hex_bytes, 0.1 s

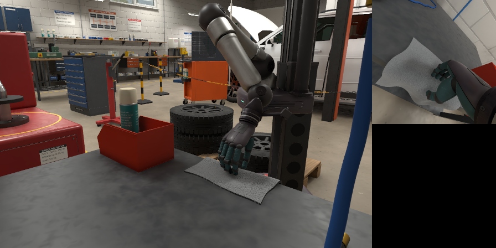R 160 331 723, -3 100 1, -69 -2 -73, 43, tips 15 18 124, 21 75 126, 4 76 125, -13 76 122, -28 78 109. Camera 346, 0 26 97, 100 0 0

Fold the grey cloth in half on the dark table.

8008008008008008008F3800800800800800800800800800800800800800800800
